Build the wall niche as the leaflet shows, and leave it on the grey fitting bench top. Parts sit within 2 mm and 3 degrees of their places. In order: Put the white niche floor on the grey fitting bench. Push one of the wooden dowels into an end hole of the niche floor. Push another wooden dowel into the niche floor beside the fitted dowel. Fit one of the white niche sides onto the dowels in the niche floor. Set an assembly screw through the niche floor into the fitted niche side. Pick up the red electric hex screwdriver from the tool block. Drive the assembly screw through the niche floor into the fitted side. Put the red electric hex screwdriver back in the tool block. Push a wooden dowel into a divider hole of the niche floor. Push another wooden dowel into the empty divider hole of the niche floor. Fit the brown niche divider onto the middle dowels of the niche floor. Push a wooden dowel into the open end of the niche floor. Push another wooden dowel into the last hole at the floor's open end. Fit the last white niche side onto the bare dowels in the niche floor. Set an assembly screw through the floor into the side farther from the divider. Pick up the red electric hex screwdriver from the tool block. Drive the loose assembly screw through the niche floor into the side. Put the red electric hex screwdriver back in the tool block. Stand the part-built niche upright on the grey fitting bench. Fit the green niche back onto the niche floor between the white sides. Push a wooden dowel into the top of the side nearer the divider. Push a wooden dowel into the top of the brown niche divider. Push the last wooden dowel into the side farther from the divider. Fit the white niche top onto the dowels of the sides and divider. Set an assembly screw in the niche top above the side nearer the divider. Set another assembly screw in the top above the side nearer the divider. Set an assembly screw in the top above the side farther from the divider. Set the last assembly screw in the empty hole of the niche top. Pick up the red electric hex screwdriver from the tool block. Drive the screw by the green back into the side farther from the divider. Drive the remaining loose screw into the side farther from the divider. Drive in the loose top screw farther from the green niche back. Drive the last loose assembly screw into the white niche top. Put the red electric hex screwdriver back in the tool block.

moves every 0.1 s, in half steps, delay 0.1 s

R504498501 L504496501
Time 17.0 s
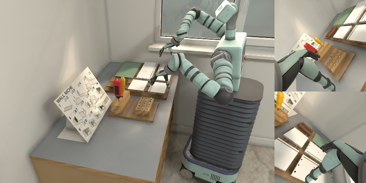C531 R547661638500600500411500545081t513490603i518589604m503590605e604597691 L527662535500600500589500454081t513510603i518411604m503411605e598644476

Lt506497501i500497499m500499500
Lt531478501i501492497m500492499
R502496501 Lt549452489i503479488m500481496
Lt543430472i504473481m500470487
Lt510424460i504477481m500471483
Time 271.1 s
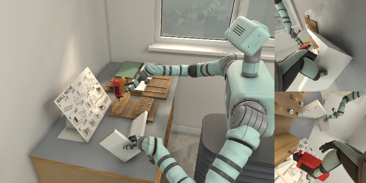C531 R474677552407536497501494400075t513495605i520583605m505583605e587660577 L480696449415552512485499401011t512476604i519452605m505452605e552672359

L523500492503500521500
L523502492503500519500
L523502492505500520500
L523502492505500520500
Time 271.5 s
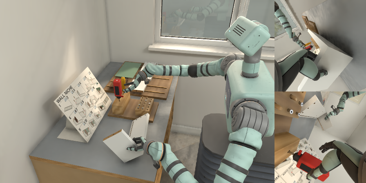C531 R474676552407536497501494400075t513495605i520583605m505583605e586660577 L484697447408537513486499401011t512476604i519452605m505452605e562679359

L520502493503500519500
L520504493503500519500
L523506492503500519500
L521506491503498519500
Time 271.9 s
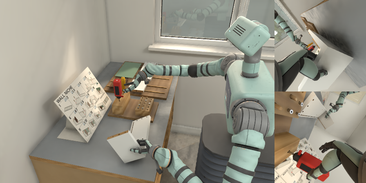C531 R474676552407536497501494400075t513495605i520583605m505583605e586660577 L488698446404523514485500401011t512476604i519452605m505452605e572684360

L519506492503498519500
L520506493503500521500
L520508493503500521500
L519510492503500519500
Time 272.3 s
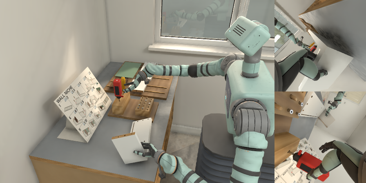C531 R474676552407536497501494400075t513495605i520583605m505583605e586660577 L492699444401507514486499401011t512476604i519452605m505452605e583689362

L517508492505500520500
L517510492505500520500i497520490
L519512492503500519500
L516510494503500519500
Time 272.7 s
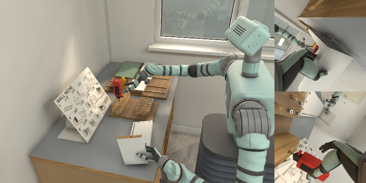C531 R474676552407536497501494400075t513495605i520583605m505583605e586660577 L496702442401491514486500401011t512476604i519452605m505452605e592693367

L516510496503500519500
L516512496503500519500
L513510497504500516500
L511508499503500511500
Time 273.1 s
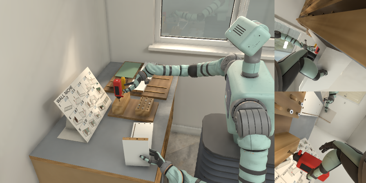C531 R474676552407536497501494400075t513495605i520583605m505583605e586660577 L499705441404476514486499401011t512475604i519452605m506452605e597696372

L507504498502500509500
Lt507460477m498522486
hold
hold
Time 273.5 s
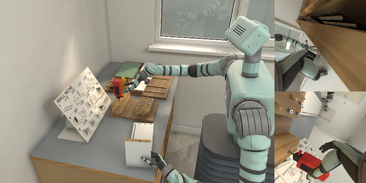C531 R474676552407536497501494400075t513495605i520583605m505583605e586660577 L501706441406469513486500401011t512475604i519452605m505452605e599697374

hold
hold
R502496501
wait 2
L502496501t505467485i498515493m499517490
Lt502488497i499505498m499506497
Lt500501500i499500500m501500500
Li499499500m501499500
Lt500501500i500498500m501498500
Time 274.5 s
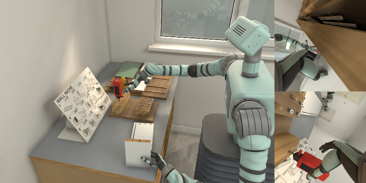C531 R474676552407536497501494400075t513495605i520583605m505583605e586660577 L501706441406469513486500401014t513477604i520451605m505451606e599697374

Lt499501500i500497500m500498500
Lt499504500i500494500m500493500
Lt499508499i500489500m500488499
Lt500509500i500488500m500487500
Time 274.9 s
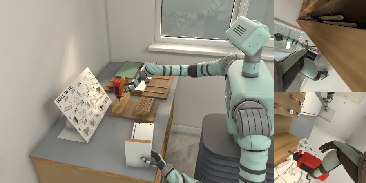C531 R474676552407536497501494400075t513495605i520583605m505583605e586660577 L501706441406469513486500401020t513480604i519447605m506448606e598697374

Lt500506500m500491500
Lt500502500i501495500
hold
hold
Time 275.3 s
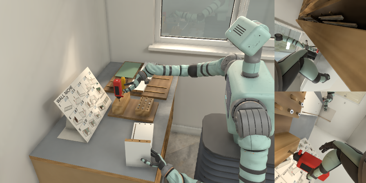C531 R474676552407536497501494400075t513495605i520583605m505583605e586660577 L501706441406469513486500401039t512487604i520435605m506435605e598697374

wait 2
R502474499499504498500t500505500i500493500m500495500 L520504495
R502450499495508495500t500510500i500488500m500489500 L539510492e525494490
R505428497492510492500t500510500i500487500m500488500 L552510493e534492490
R507414496489514487500t500510499i500487500m500488500 L554514491e541492494
